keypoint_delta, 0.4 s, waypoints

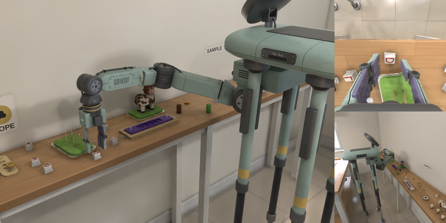R -277 637 1153, -1 100 0, -76 -1 -65, 46. Base. Camera 1554, 0 40 92, 100 0 0

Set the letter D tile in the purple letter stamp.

R500526501481500483520500516
